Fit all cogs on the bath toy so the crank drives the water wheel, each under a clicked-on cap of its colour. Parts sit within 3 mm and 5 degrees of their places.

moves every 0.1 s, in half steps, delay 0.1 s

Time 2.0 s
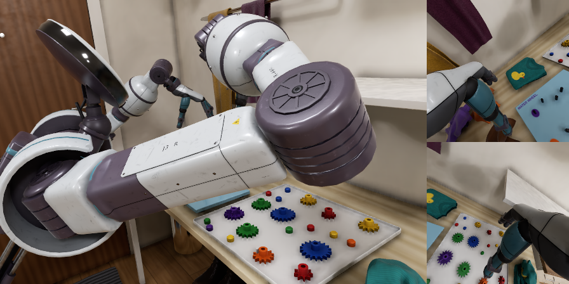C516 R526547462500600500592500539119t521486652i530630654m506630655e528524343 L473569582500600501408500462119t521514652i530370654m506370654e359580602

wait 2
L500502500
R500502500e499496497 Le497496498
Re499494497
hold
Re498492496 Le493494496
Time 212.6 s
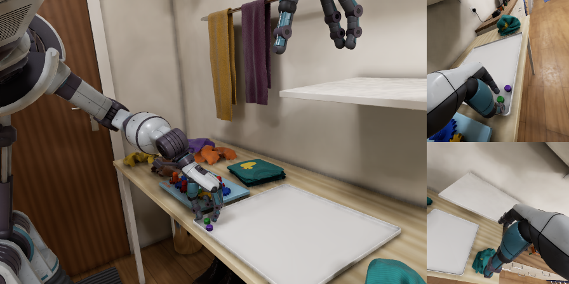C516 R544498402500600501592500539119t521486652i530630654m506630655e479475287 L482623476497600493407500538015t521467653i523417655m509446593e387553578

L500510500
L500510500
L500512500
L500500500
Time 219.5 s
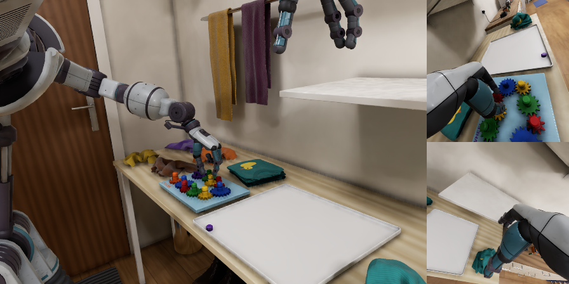C516 R544498402500600500592500539119t521486652i530630654m506630655e479475287 L484608531497600493412501548016t521467653i523416655m509445590e365521594

L502500385499522502500m500501502
L502504385499524502500e565532484
L502506382498524499500e570532480
L502516382498524499500
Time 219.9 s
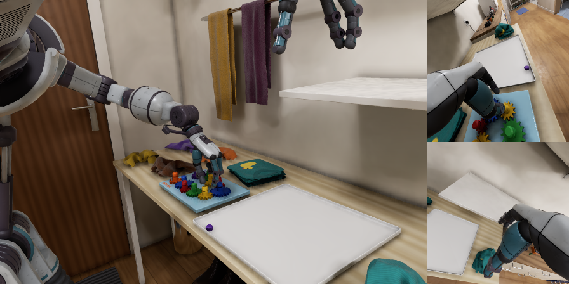C516 R544498402500600500592500539119t521486652i530630654m506630655e479475287 L484608507495600494422500562016t521467653i523416655m508446593e377528591

L502522385500522500500
L503528388500520500500
L502528390500518500500
L500528403499514502500
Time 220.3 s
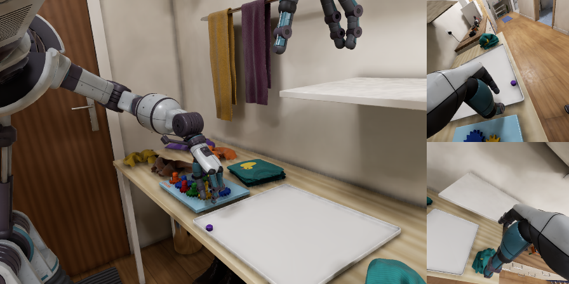C516 R544498402500600500592500539119t521486652i530630654m506630655e479475287 L485612484495600495432500574016t521467653i523416655m508446593e392537585

L500526419500510500500e550534466
L501524446498506499500
L502520471
L499514490
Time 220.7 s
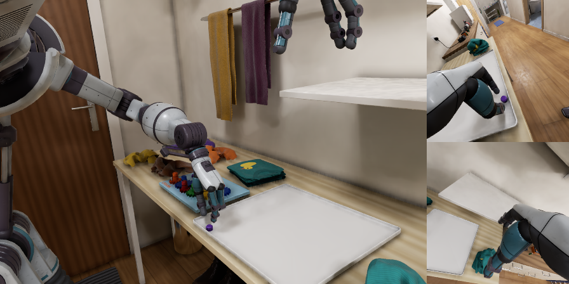C516 R544498401500600500592500539119t521486652i530630654m506630655e479475287 L485618467494600495438500579016t521467653i523416655m508446593e402545578

hold
hold
hold
hold
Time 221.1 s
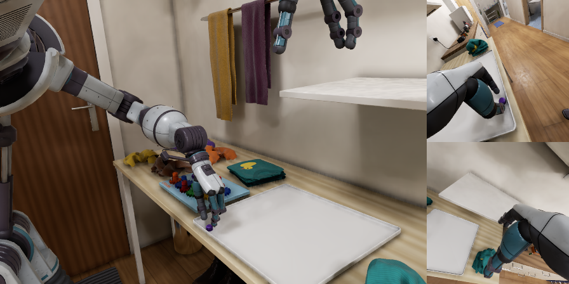C516 R544498402500600501592500539119t521486652i530630654m506630655e479475287 L485619465494600494439501579016t521467653i523416655m508446593e403546577

L502504501
L502510501
L500512500
L500512500
L500512500
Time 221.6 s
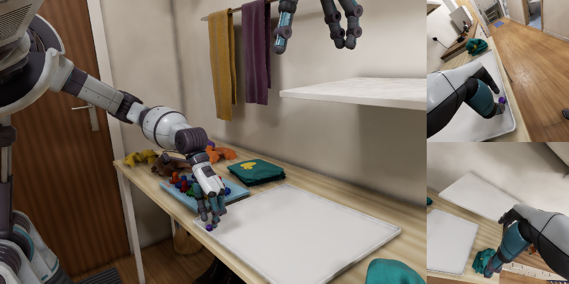C516 R544498402500600501592500539119t521486652i530630654m506630655e479475287 L485621466494600494439501579016t521467653i523416655m508446593e403547577

L500512500
L500512500
L502510501
L500510500
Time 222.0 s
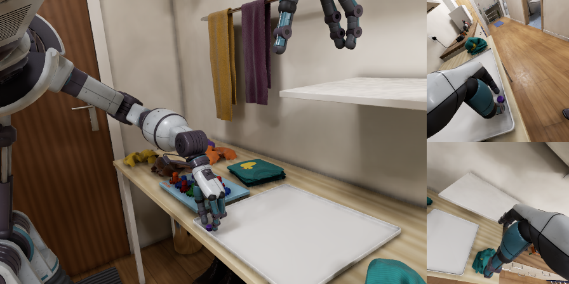C516 R544498402500600501592500539119t521486652i530630654m506630655e479475287 L485623466494600494439501579016t521467653i523416655m508446593e402548576

L500510500
L500512500
L500500500
hold
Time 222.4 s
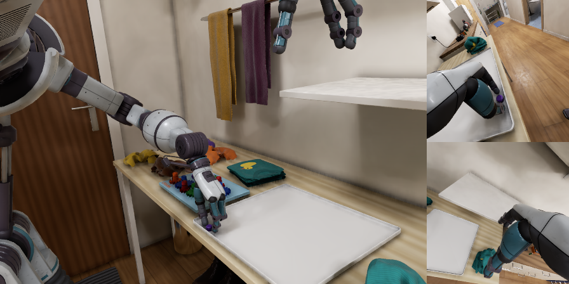C516 R544498402500600501592499539119t521486652i530630654m506630655e479475287 L485625465494600494439501579016t521468653i523417655m508446593e402548576

hold
hold
L499500502
hold
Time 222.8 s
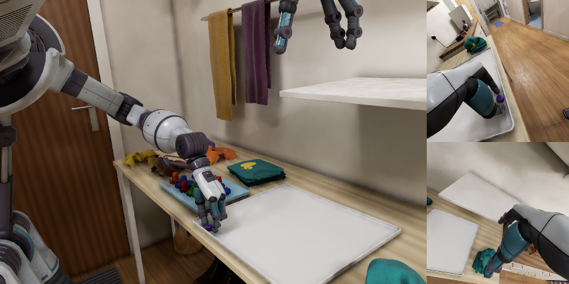C516 R544499402500600501592500539119t521486652i530630654m506630655e479475287 L485624465494600494439501579016t521468653i523417655m508446593e402548576

Lt500498500i500503500
Lt500495500i501506500
hold
Lt500496500i501506500
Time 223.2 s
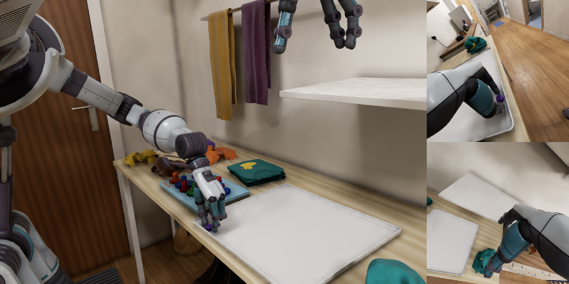C516 R544498402500600501592500539119t521486652i530630654m506630655e479475287 L485624466494600494438501579013t521465653i523419655m508446593e402548576

Lt500496500i500504500
Lt500496500i500503500
Lt500499499i500503499
Lt500497499i501506498m500500497
